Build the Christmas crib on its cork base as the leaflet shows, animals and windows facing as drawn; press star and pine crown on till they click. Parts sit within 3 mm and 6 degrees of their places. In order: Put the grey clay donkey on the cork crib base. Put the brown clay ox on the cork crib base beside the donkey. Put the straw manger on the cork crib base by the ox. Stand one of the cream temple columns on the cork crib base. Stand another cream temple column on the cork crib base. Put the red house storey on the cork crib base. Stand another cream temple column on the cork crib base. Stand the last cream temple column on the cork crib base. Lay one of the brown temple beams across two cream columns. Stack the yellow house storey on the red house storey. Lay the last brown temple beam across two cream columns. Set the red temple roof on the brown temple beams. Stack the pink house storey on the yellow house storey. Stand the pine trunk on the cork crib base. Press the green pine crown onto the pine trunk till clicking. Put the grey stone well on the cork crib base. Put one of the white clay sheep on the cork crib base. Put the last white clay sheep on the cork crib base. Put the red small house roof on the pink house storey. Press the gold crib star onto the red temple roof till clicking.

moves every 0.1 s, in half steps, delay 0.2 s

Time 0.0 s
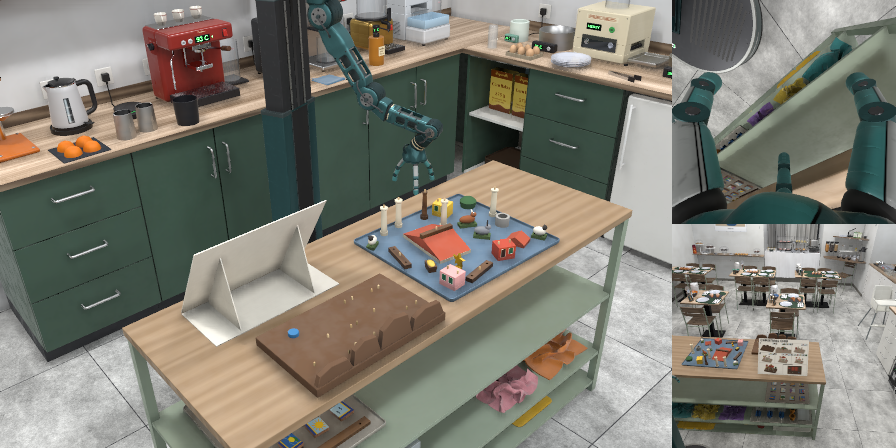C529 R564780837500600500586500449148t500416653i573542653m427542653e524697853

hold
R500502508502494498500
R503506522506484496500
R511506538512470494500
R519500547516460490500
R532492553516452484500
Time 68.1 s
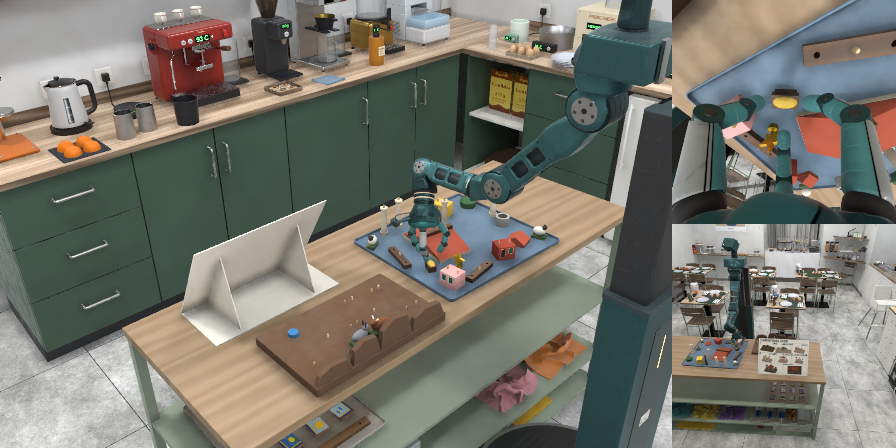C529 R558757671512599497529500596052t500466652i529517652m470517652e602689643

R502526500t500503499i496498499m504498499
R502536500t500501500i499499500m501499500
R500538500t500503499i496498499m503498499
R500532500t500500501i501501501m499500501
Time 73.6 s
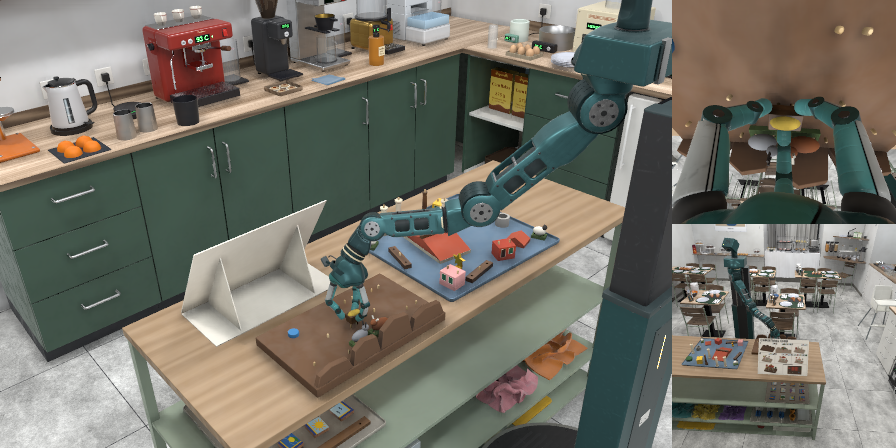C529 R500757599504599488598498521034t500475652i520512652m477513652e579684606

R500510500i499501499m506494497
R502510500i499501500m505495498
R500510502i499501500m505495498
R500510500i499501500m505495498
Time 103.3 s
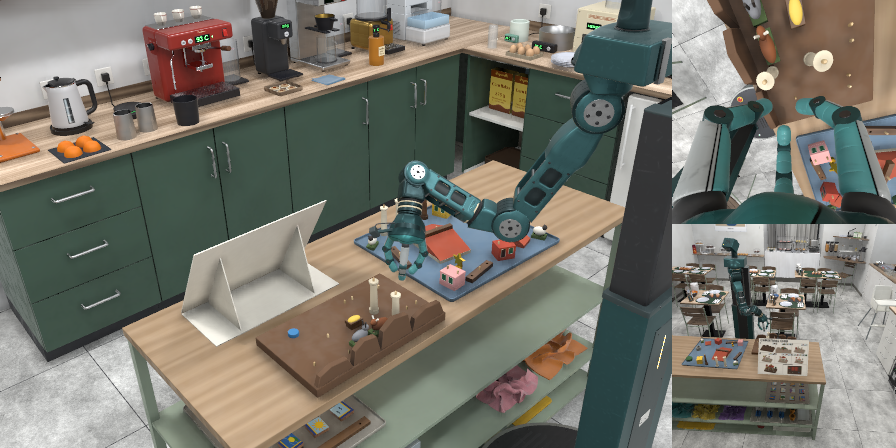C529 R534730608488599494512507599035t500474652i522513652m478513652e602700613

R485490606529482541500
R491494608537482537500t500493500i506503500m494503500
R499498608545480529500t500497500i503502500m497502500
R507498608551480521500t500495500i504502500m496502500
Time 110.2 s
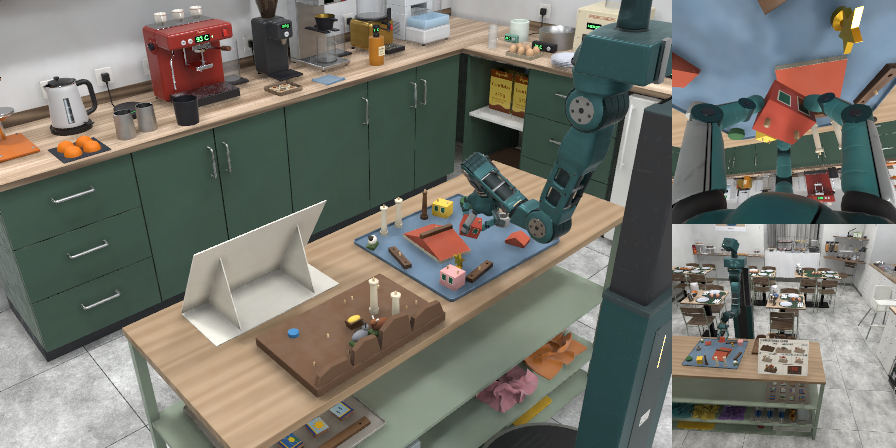C529 R590746691475589539406469511053t500465652i530517652m470518652e626706620

R421494470485542544500
R429494462479542541500
R435496456475542539500i489495497m511495497
R442498450469542535500i489495497m511495497
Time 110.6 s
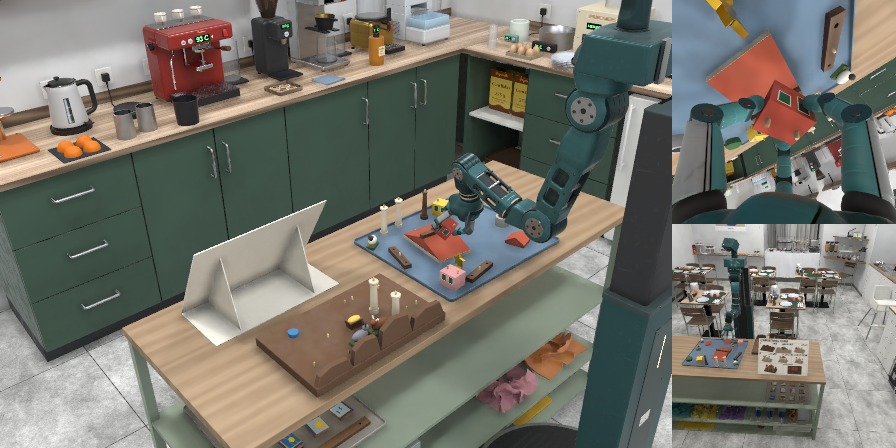C529 R571744687460579546428442538053t500466652i530517652m470518652e624706620

R446498444465542529500i489495497m512495497
R452498437461542523500i489495497m512495497
R458500433457540519500i489495497m512495497
R466500425452540513500i488495497m511495497
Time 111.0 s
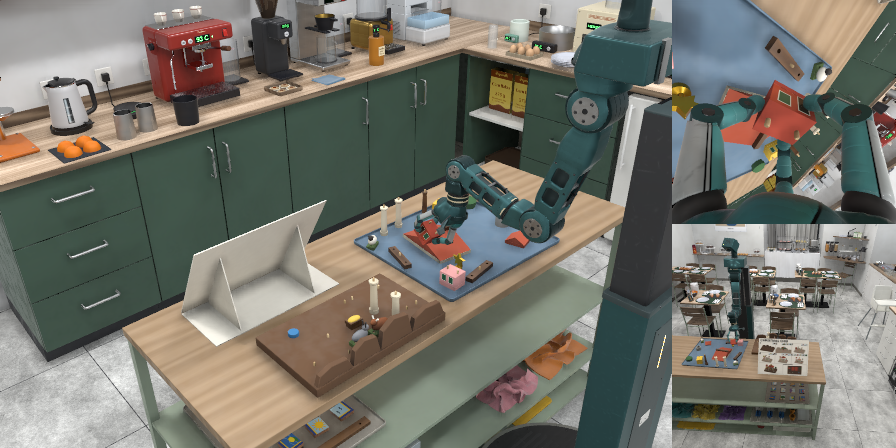C529 R558743677456578544460439568053t500466652i530517652m470517652e622706619

R472500419450538507500i488495497m512495497
R477500413450538499500i488495497m512495497
R483500408450536491500i488495497m512495497
R493498406453534481500i488495496m512495496
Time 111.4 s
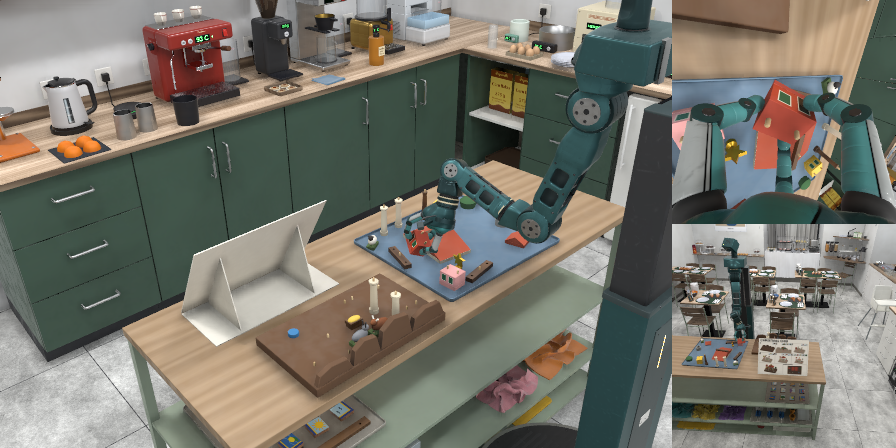C529 R551744661459586530489463592053t500466652i530517652m470517652e621705619

R501500406455534473500i488495496m512495497
R511502408461534465500t500506499i488495496m512496497
R515504414469534461500i488495496m512496496
R508506426479538463500i488495496m512496496
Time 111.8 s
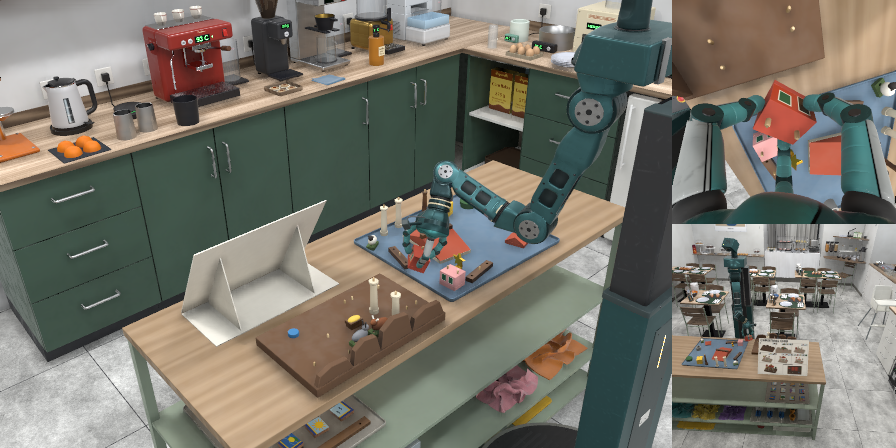C529 R549744641475597508512495599053t500466652i530517652m470517652e618705618

R492508440487546468500i488495496m512496496
R473510453493554478500i488496496m512496496
R455512463498558488500i488496496m512496497
R453518469500556492500i488496496m512496497
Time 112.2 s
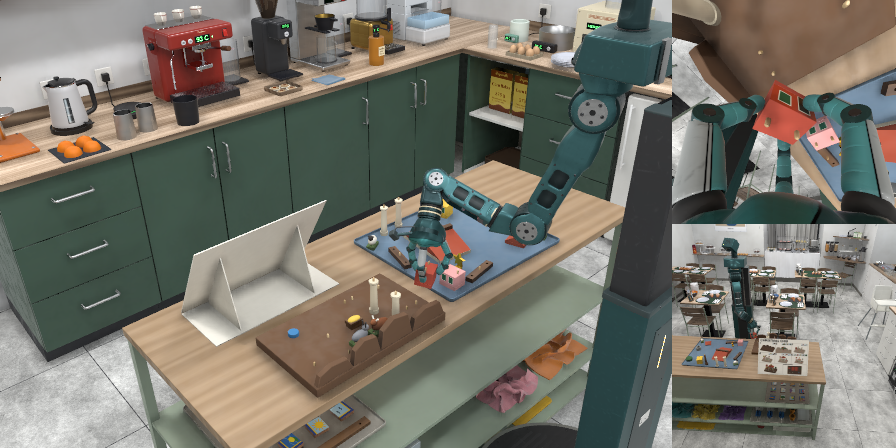C529 R551745625501600495540504592052t500466652i530517652m470517652e614704615

R459524475500550494500i488496496m512496497
R476532485500534496500i488496496m512496496
R490534494500518500500i488496496m512496496
R500524500i488496496m512496496
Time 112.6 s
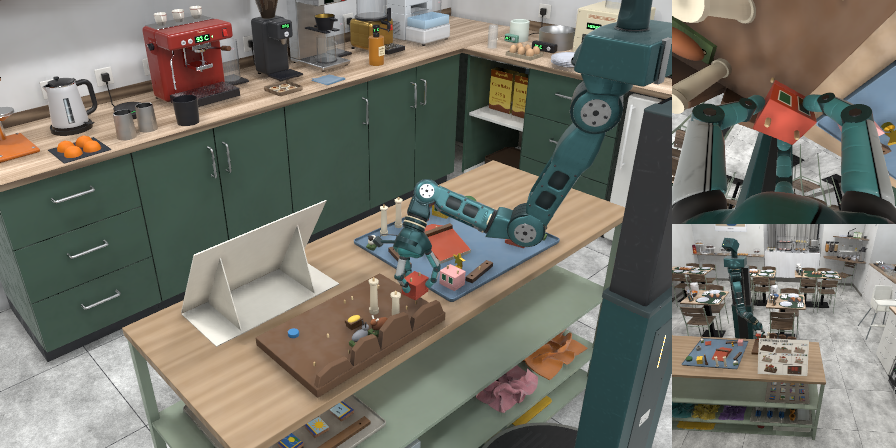C529 R542749617507599492572501569052t500466652i530517652m470517652e612704613

Ri488496496m512496497
R500500500i488496496m512496497
Ri488496496m512496497
Ri488496497m512496497
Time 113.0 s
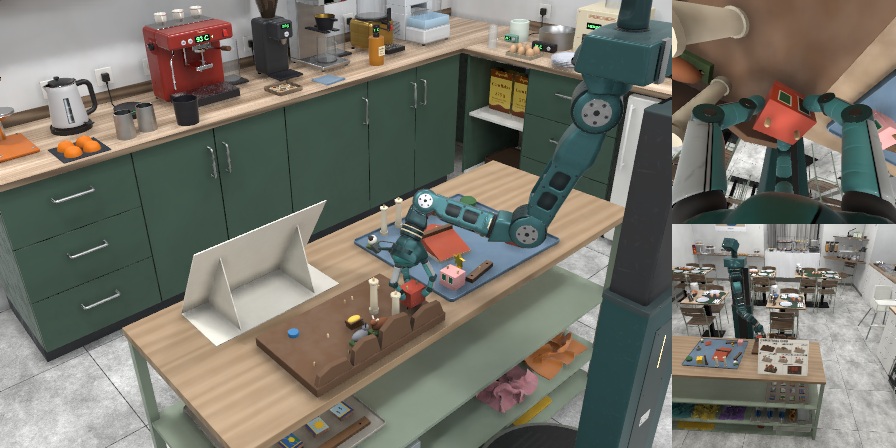C529 R541754617507599491577500563052t500466652i530517652m470517652e612704612

R498504500i488496497m513496497
R498508500502498502500i488496497m513496497
R498510500i487496497m513496497
R500510500i487496496m513497496
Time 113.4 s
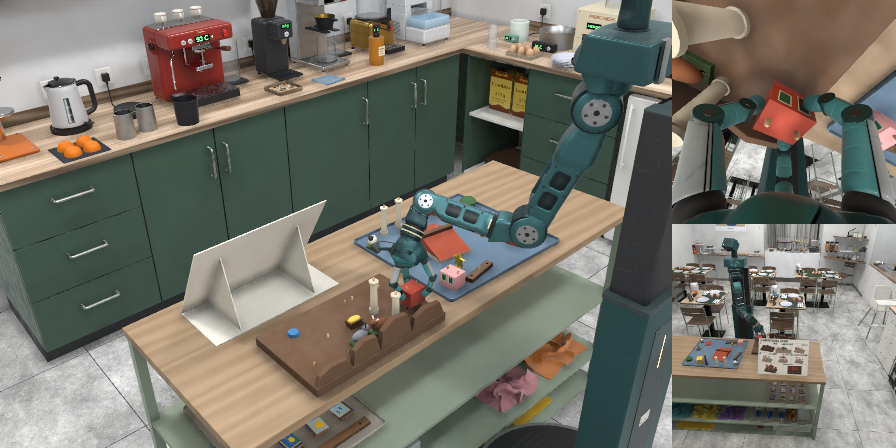C529 R540754617507599491577500563052t500466652i530517652m470517652e612704612

R500510500t500505498i487496496m513497496
R500510500i487496496m513497496
R500510500i487496496m513497496
R500510500i487496496m512497497
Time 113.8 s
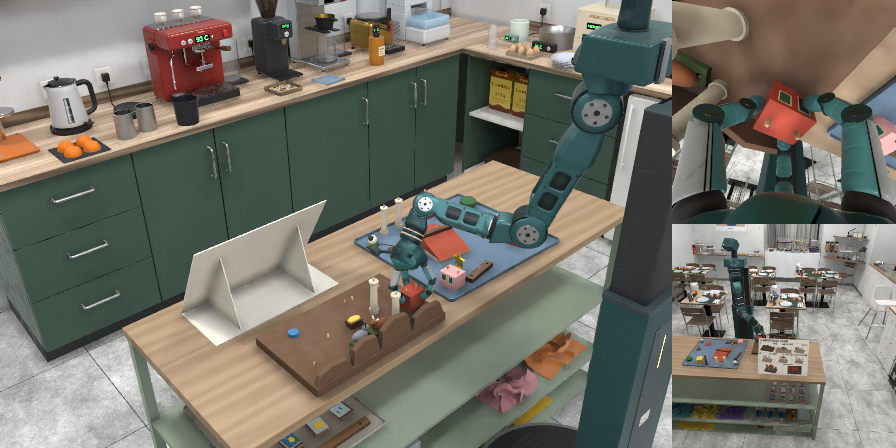C529 R540756617506600492577501564052t500466652i530517652m470517652e613704612

R498510500i488497497m512497497
R498506500i488496497m512497497
R500504500i487496496m513497497
Rt500504499i487496496m513497497
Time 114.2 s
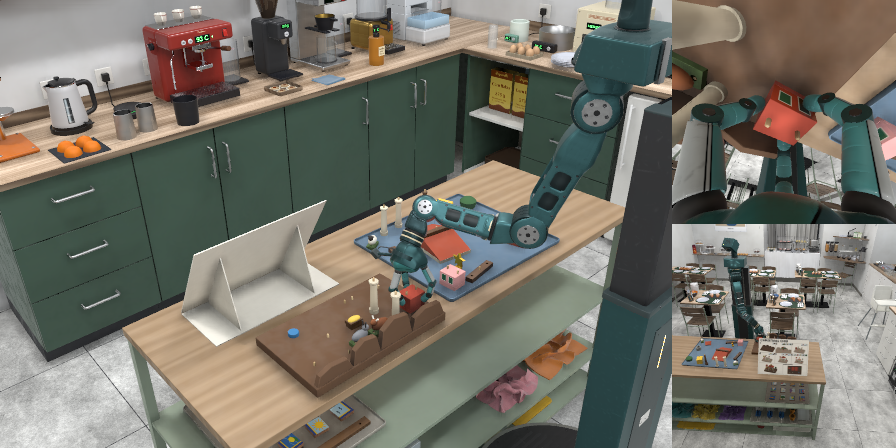C529 R540758617506600492577500564052t500466651i530517652m470517652e613704612

Ri487496496m513497497
Ri487496496m513497496
Rt500503500i490497498m510498498
Rt500501500i497499500m503499500
Rt500499500i501500500m499500500
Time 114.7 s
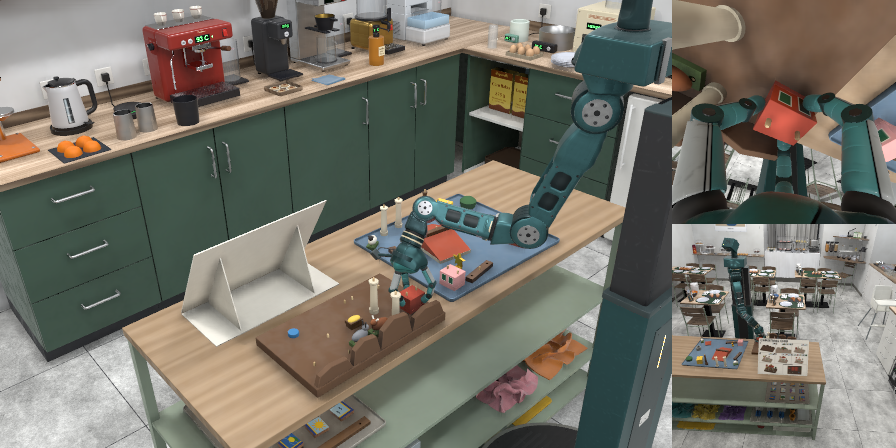C529 R540759617506600492577501564053t500466652i530517652m470518652e613704612

Ri501501500
Rt500498500i501501500m499501500
Rt500497500i502501500m498501500
Rt500495500i505503500m496503500
Rt500495500m495503500
Rt500496500m497502500
hold
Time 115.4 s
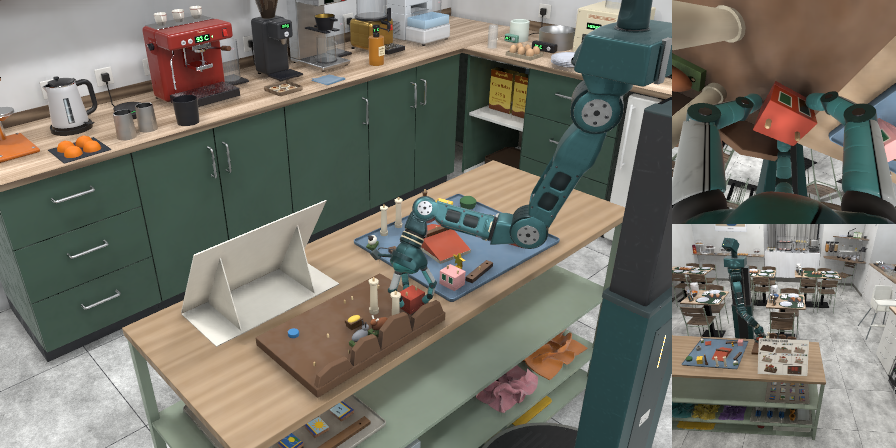C529 R540759617506600492577501564062t500461652i534520652m466520652e613704612

R500496500
R500482500
R500464500t500499500
R496442504500502500500
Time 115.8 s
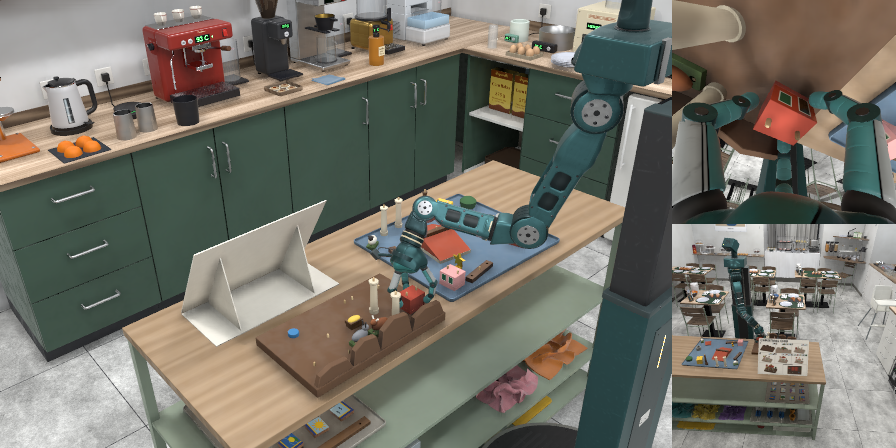C529 R540758617506600492577501564067t500459652i536521652m464521652e613704612

R492424510500504500500
R487408518500508500500
R483400527500512500500
R479398537502514500500
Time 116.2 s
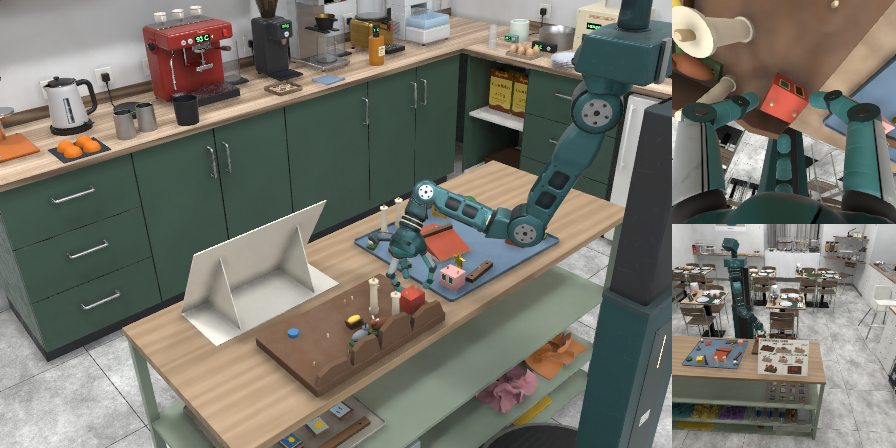C529 R539745618505600492578501563068t500458652i536521652m464521652e611704612

R475400545502516498500t500502500i498499500m502499500
R474404553502520498500i497498500m503498500
R472406559502522500500t500505500i492495499m508496499
R472412565502524500500t500503500i497498500m503498500
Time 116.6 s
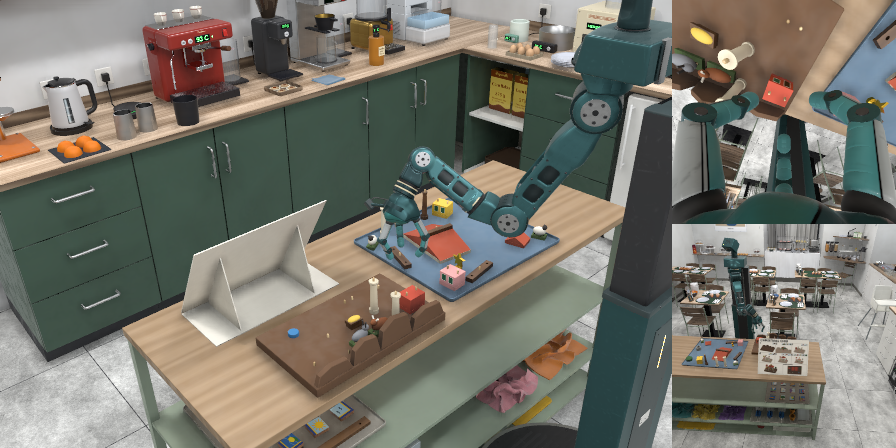C529 R535724626504600493584500554066t500459652i536521652m464521652e602699617

R470416571502524500500i497498500m503499500
R470422577502526500500t500506500i494496499m506496499
R472426583502528500500t500504501i497498501m503498501
R475432587504528500500t500504501
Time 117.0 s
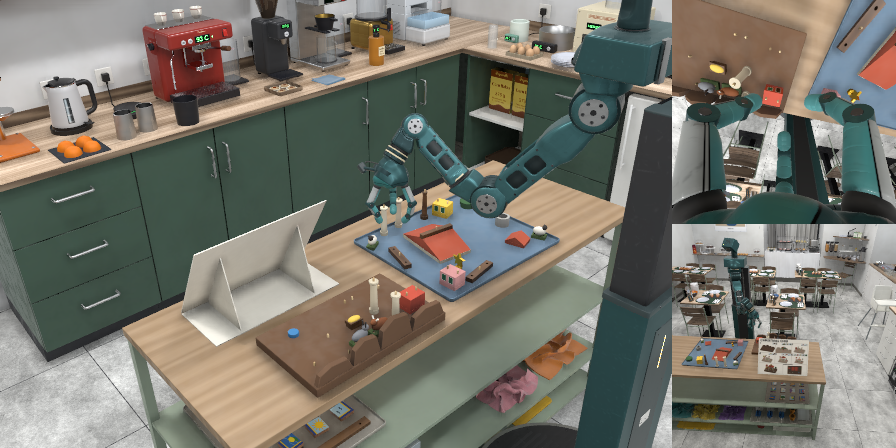C529 R528705640503600493592500538057t500462652i531518652m469518652e591690626

R479438593504530500500t500501500i499499500m501500500
R481444597504530500500t500505499i493496498m507496498
R485450600504532500500t500505500i495497500m504498500
R489454604504532500500
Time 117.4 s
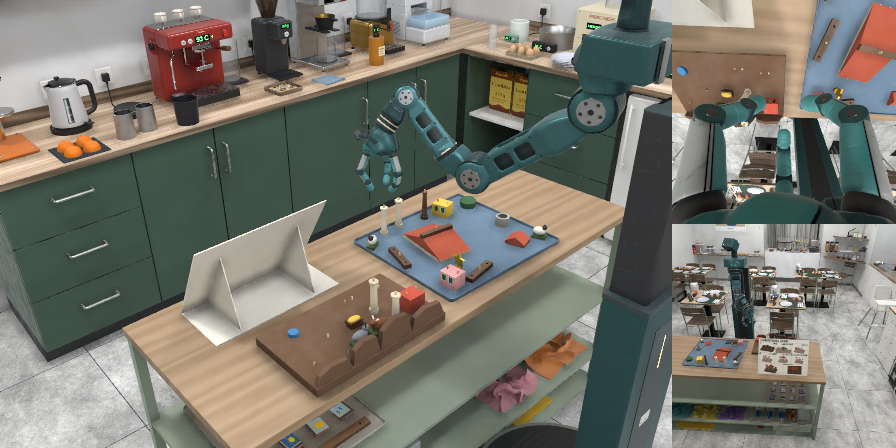C529 R524692659502600494598499518048t500467652i528516652m472516652e583678637

R491460606504532502500t500504500m501499501
R497464608504532502500i497498499m503498499
R501470608504532500500t500506498i492495497m508495497
R505474610504532500500t500501500i498499500m501499500
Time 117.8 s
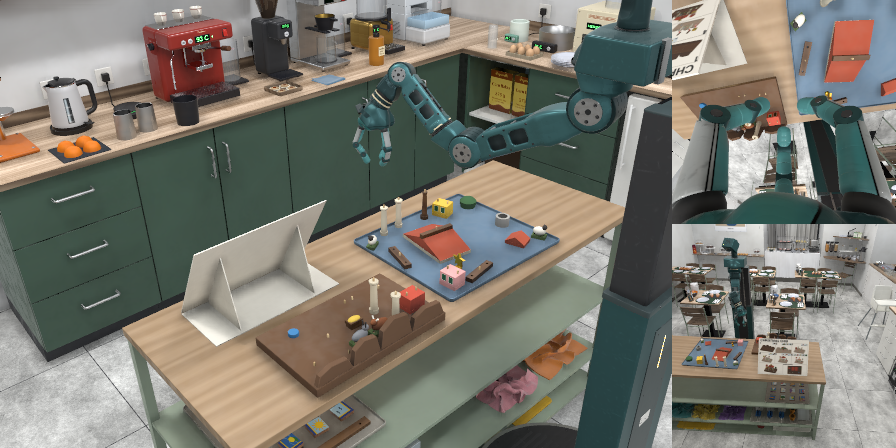C529 R521683681501600496600498494038t500472652i523513653m476514652e580665648

R509478610504532502500t500503499i496498499m504498499
R515482608504532502500t500498501i504502502m496502502
R519486605506530502500
R519492591506526502500i504502501
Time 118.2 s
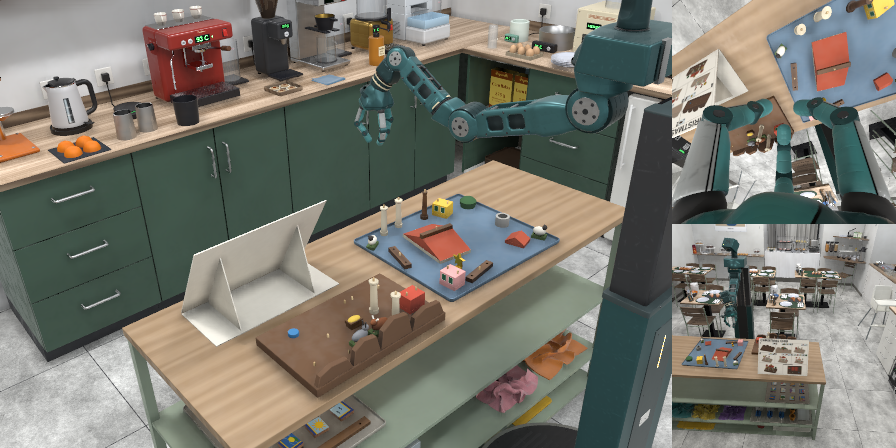C529 R523677704501600497596498471029t500476651i519511651m481511651e581652659

R516496578504522502500
R514498560502518500500
R511498542502512500500
R505498522502506500500
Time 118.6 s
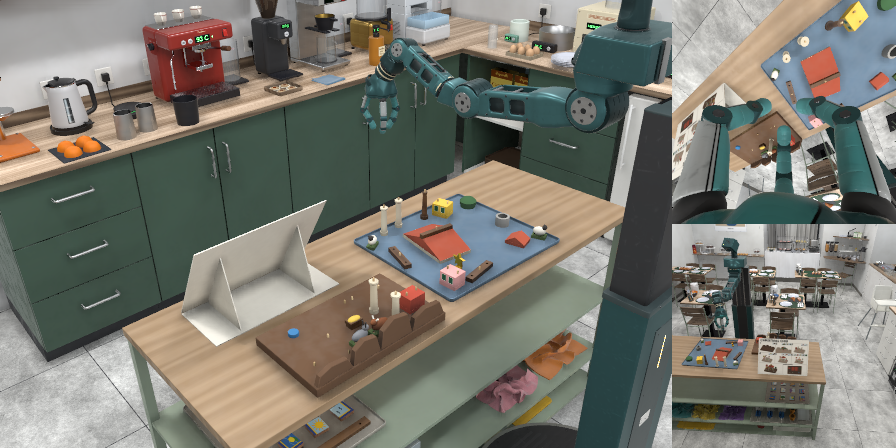C529 R527676722500600499589499454035t500474652i522513652m477513652e584639666

R500500508
hold
hold
hold
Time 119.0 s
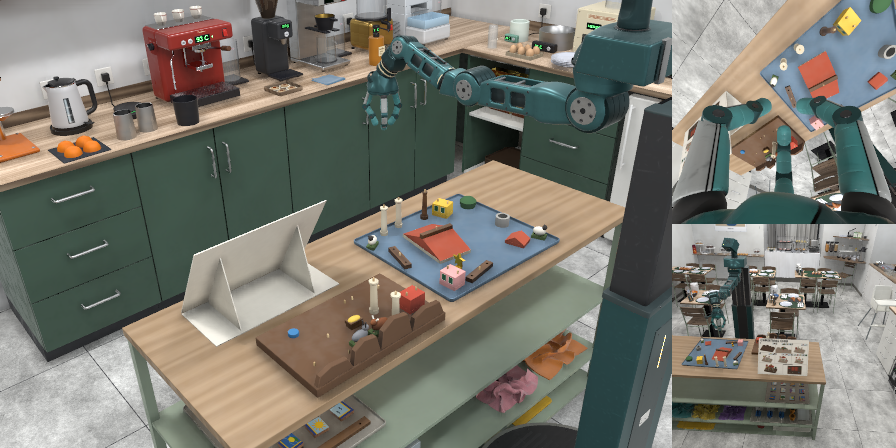C529 R528675726500600499587499451036t500474652i522513652m477513652e585631668

hold
R500502500
R500508500
R500518500e500528500
R500528500e500540500
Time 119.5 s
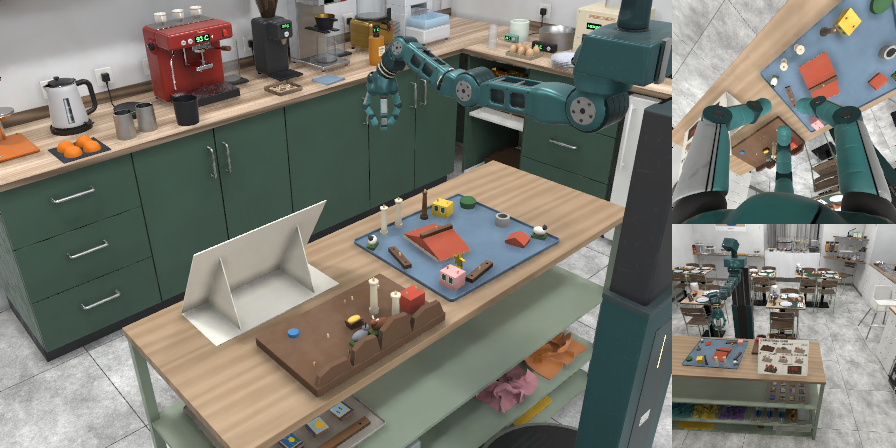C529 R528676726500600500587500451036t500474652i522513652m477513652e585632668

R500538500500500500500e502544498
R500542500e500544500
R500552500e500552498
R500558500e500556500
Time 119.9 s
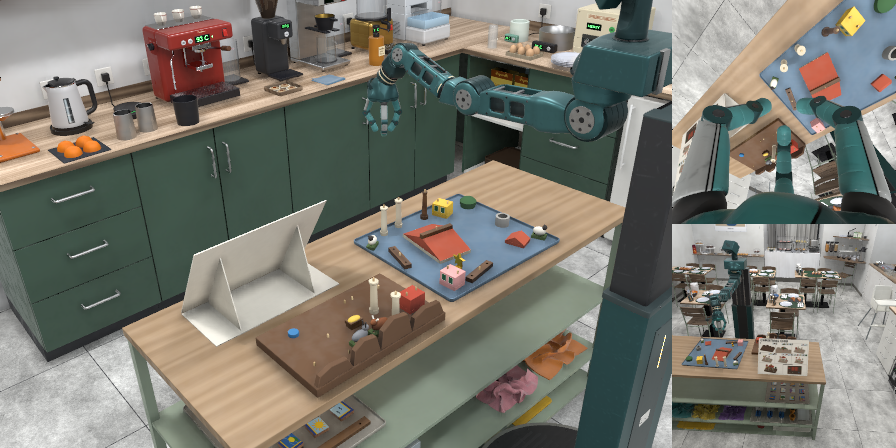C529 R528681726500600500587500451036t500474652i522513652m477513652e585638668

R500552500e500550500
R500548500e500548500
R500544500e500546500
R500548500e500550500
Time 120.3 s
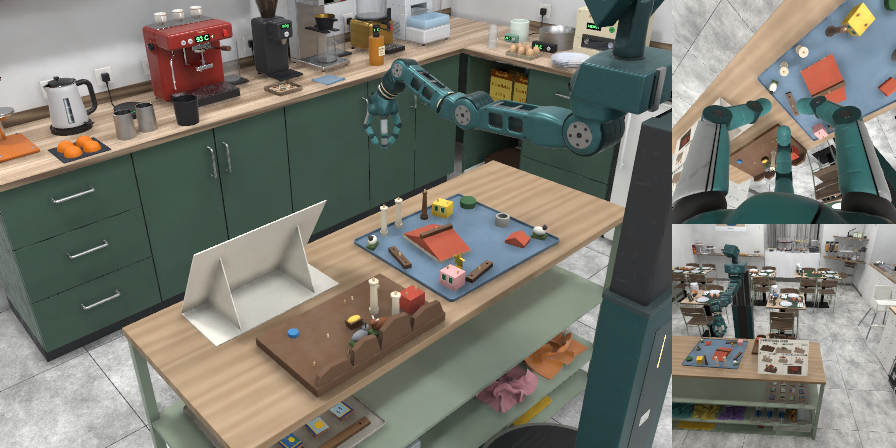C529 R528693726500600500587500451036t500474652i522513652m477513652e585649668

R500548500e500548500
R500548500e500548500
R500546500e500548500
R500546500e500548500
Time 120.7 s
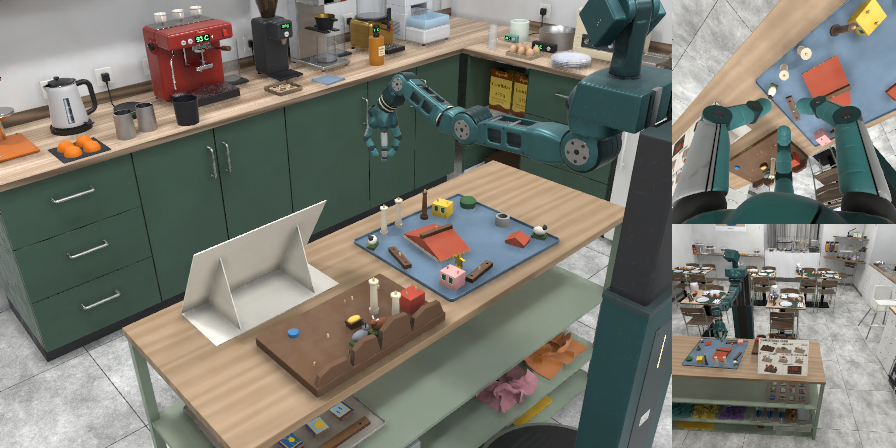C529 R528703726500600500587500451036t500474652i522513652m477513652e585659668

R500546500e500548500
R500544500e500546500
R500546500e500548500
R500546500e500548500
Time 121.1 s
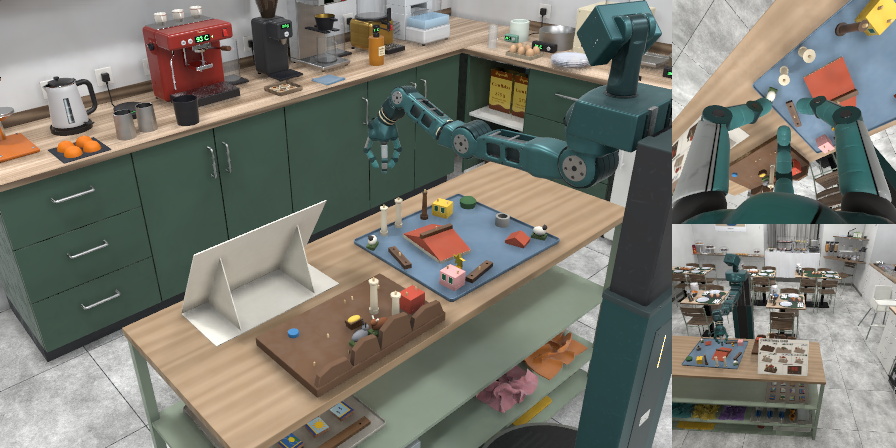C529 R528713726500600500587500451036t500474652i522513652m477513652e585669668

R500548500e500548500
R500548500e500548500
R500548500e500550500
R500548500e500550500
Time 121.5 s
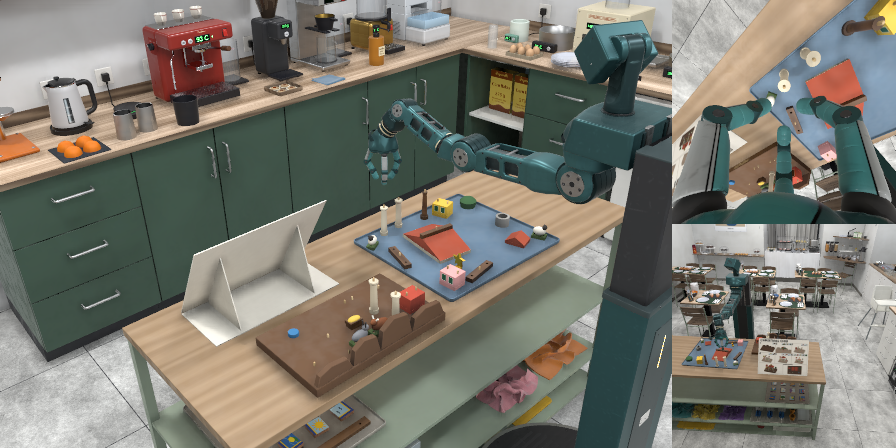C529 R528722726500600500587500451036t500474652i522513652m477513652e585679668

R500546500e500548500
R500542500e500544500
R500534500e500538500
R500524500e500526500
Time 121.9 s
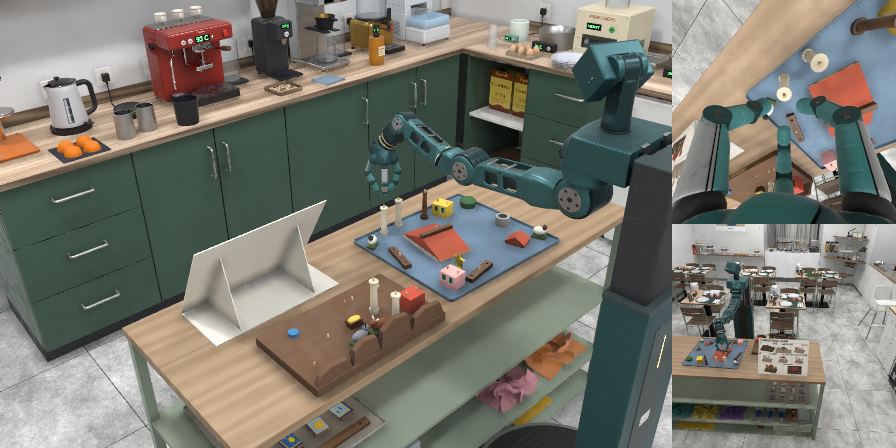C529 R528732726500600500587500451036t500474652i522513652m477513652e585689668

R500514500
hold
hold
hold
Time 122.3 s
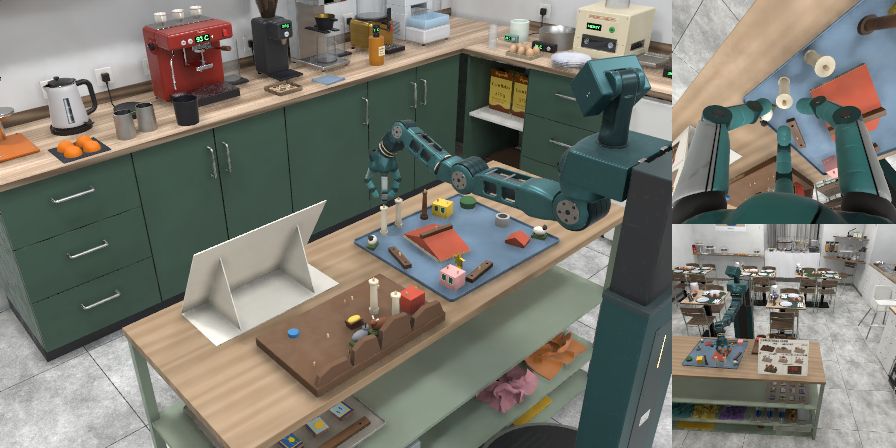C529 R528738726500600500587500451036t500474652i522513652m477513652e585695668

hold
R500514500i499499500m501499500
R500528500t500504499i494497498m506497498
R500544500500502500500t500501500i499499500m501499500
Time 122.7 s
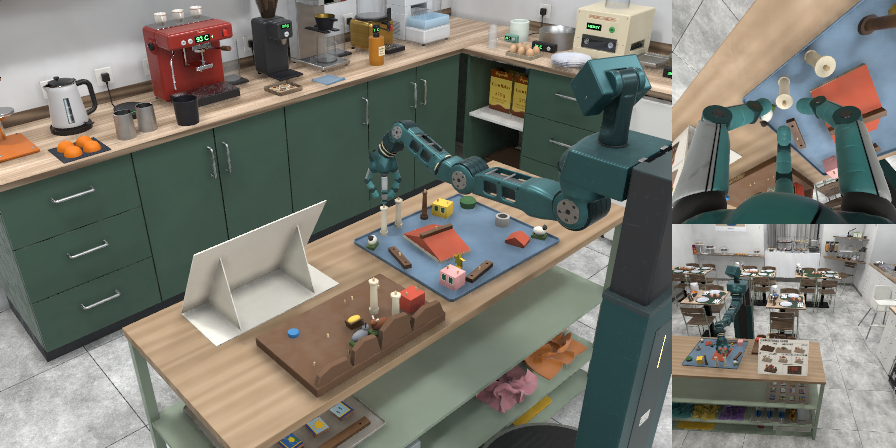C529 R528738726500600500587500451036t500474652i522513652m477513652e585695668

R500550500t500502500i497498499m503498499
R500550500t500499501i502501501m498501501
R500542500
R500532500
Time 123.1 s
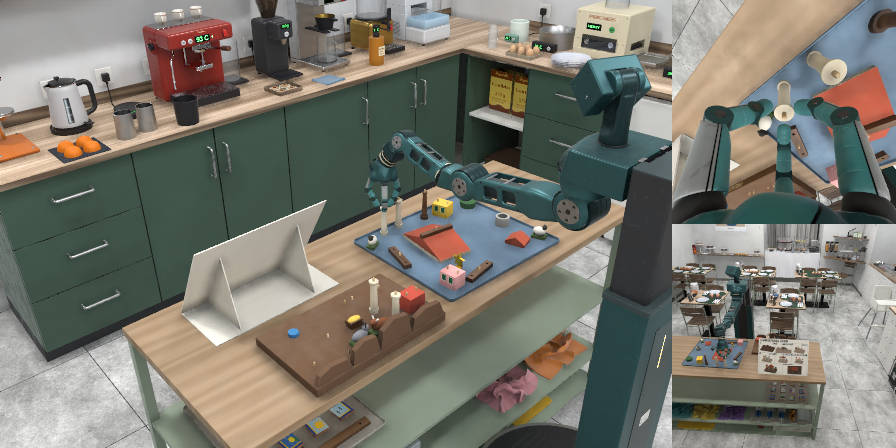C529 R528747726500600500587500450030t500476652i519511652m480511652e585699668

R500522500
R500516500
R500514500
R500510500
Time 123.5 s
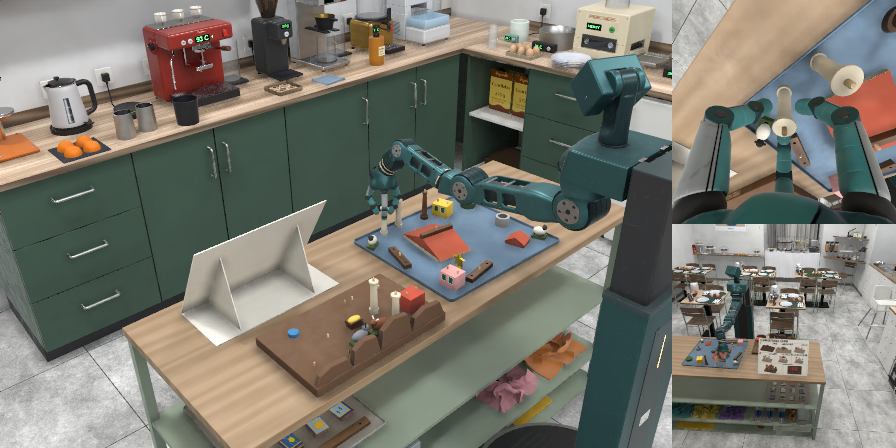C529 R528753726500600500587500450032t500475653i521512652m479512652e585702667

hold
hold
Rt500503500i498499500m502499500
Rt500509500i493496500m507496500
Rt500513500i490494500m510494500
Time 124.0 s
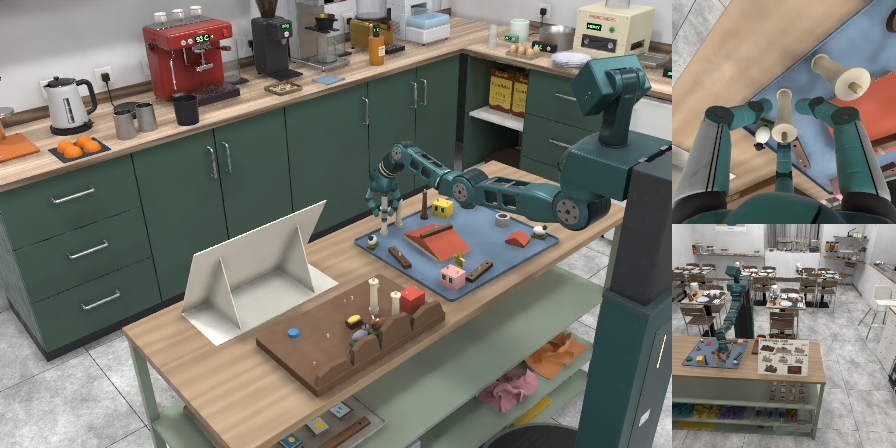C529 R528755726500600500587500450032t500475653i521512652m479512652e586703667

Rt500503499i497498499m503498499
Rt500506497i492495496m508495496
Rt500508496i489494494m511494494
Rt500509496m512493494
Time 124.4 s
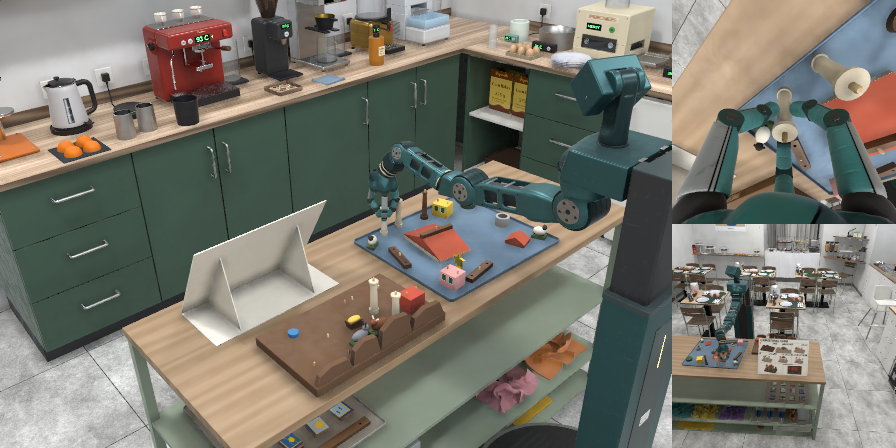C529 R528755726500600500587500450017t500484653i515509653m485509653e586703667

Rm511494495
Ri490494495
Rt500507497
hold
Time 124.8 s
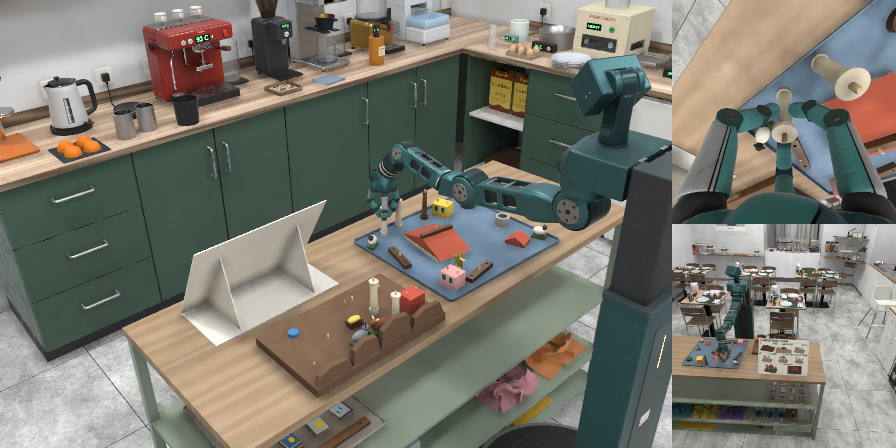C529 R528755726500600500587500450014t500485652i513508652m486508652e586703667

R500496500
R500480500
R500462498
R498440498
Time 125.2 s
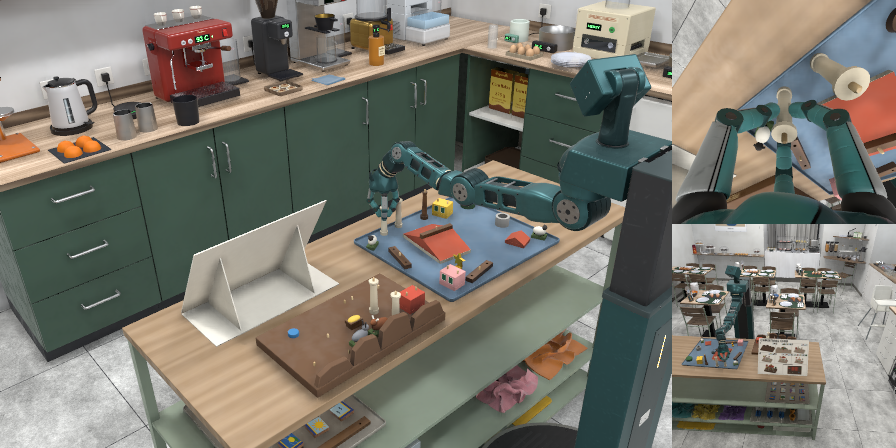C529 R528754726500600500587500450014t500485652i513508652m486508652e586703667

R496424496500498500500
R492408490500496500500
R488400484500496500500
R477394475500492500500
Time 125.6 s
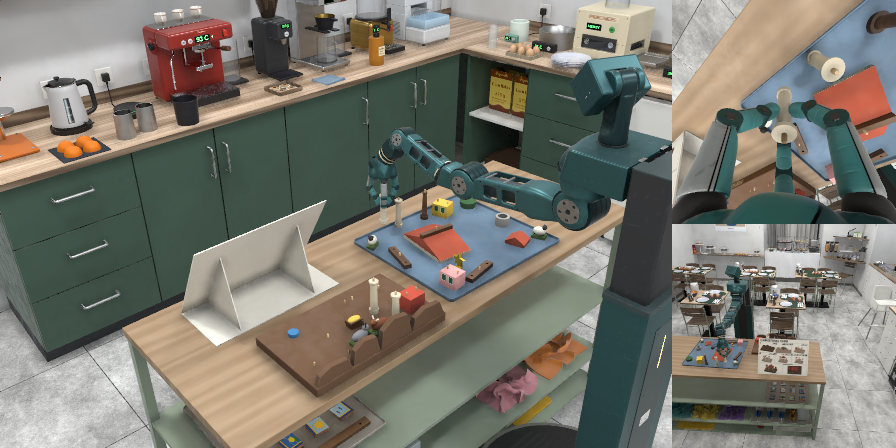C529 R527741726500600500587500451014t500485652i513508652m486508652e585698668

R469398465500490500500
R462408449500486500500
R458420437498484500500
R452434427498480500500
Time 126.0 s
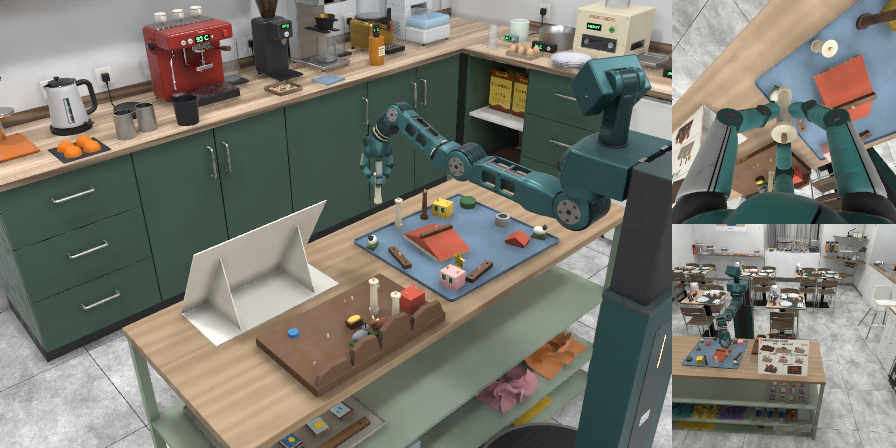C529 R522720720500600500590501456014t500485652i513508652m486508652e582684666

R450442419500478500500
R447454412500478500500
R447462410500476500500
R447470406500476498500
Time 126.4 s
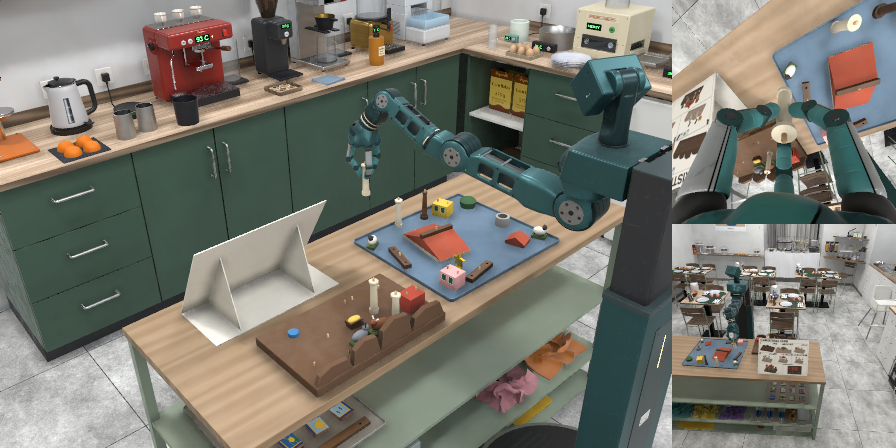C529 R512706704500600500595500470014t500485652i513508652m486508652e576673660

R449476403500476498500
R451482401498474500500
R453486401498474500500
R455488399498474500500
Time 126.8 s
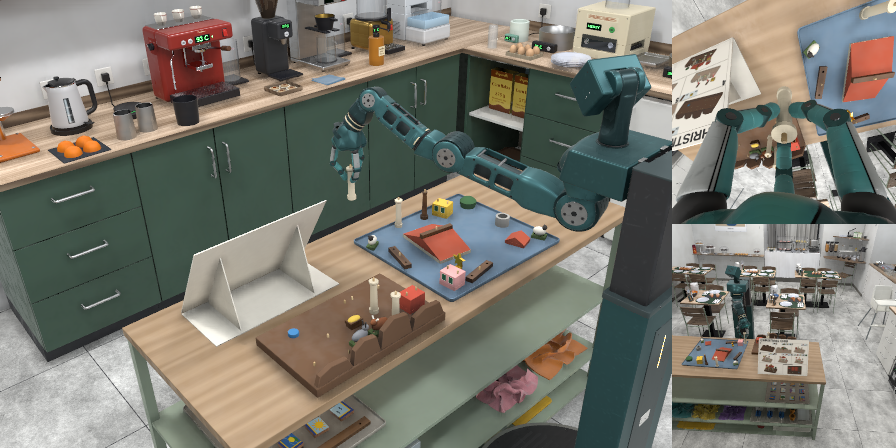C529 R501700684501600500599499487014t500485652i513508652m486508652e570669650

R457490397500474500500
R461496395500474500500
R463500393500474500500
R467504393498474500500
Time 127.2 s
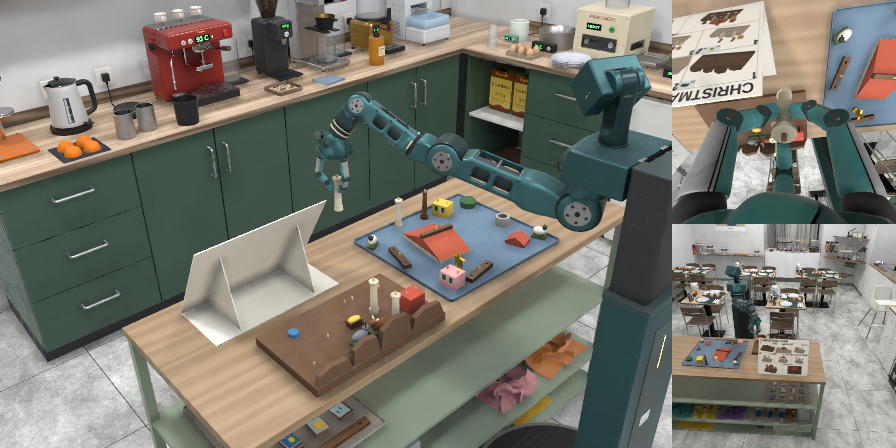C529 R492698663501600500600499506014t500485652i513508652m486508652e564666640

R471504393498474500500
R475508393500474500500
R479512391500474500500
R485516390498474500500
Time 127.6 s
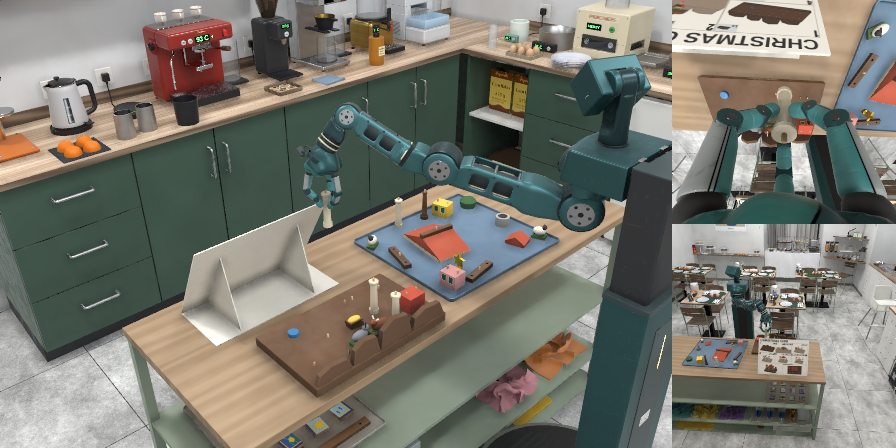C529 R485699641501600500597499525014t500485652i513508652m486508652e560667629

R491520392498476500500
R497528394500476500500
R501536396500476500500
R503546398500476500500
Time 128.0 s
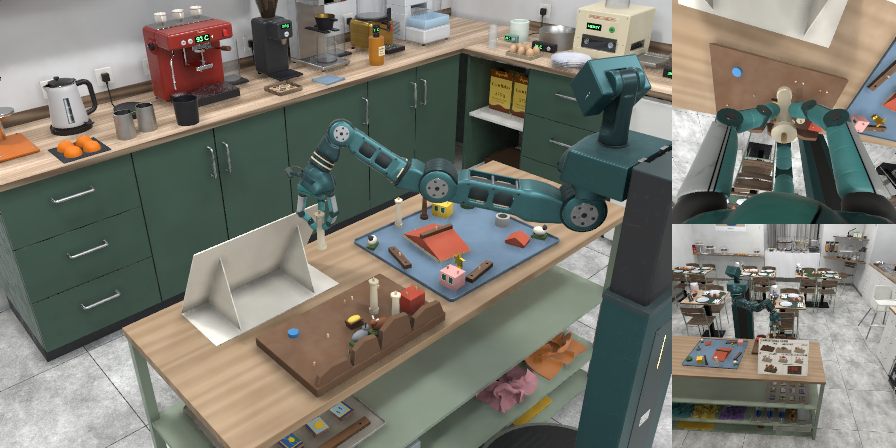C529 R482702618501600500591499542014t500485652i513508652m486508652e556673618

R505556406498478500500
R510570418498480498500
R510582430500482498500
R508592448500488500500
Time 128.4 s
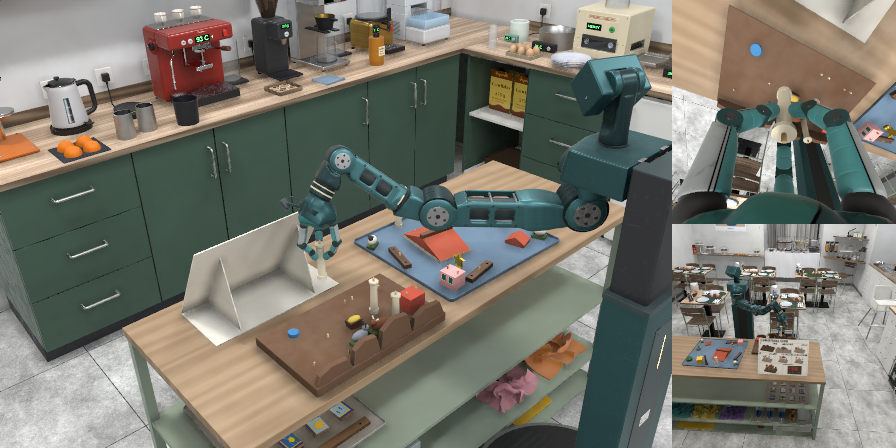C529 R482713597501600500582499557014t500485652i513508652m486508652e554686607

R505596464500492500500
R503590480
R502576490500498500500
R502558498
